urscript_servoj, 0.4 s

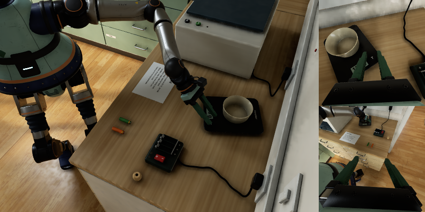R joints 87 38 -37 132 -80 86 37, 308 -29 1150, 28 70 -65, 89 -45 -10, 80. L joints 65 81 -74 89 -134 52 62, 525 595 880, 58 42 -70, 60 -80 0, 30. Torso joints 285. Camera 989 259 1654, -59 18 -79, 32 95 -2
servoj([1.5247, 0.6602, -0.6423, 2.2999, -1.3896, 1.4961, 0.6462]) # right
rq_move(0) # right
servoj([1.1309, 1.4076, -1.2998, 1.5570, -2.3317, 0.9078, 1.0846]) # left
rq_move(159) # left
set_torso([0.285])

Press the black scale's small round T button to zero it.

servoj([1.1106, 1.4000, -1.3084, 1.5473, -2.3488, 0.8846, 1.1065]) # left
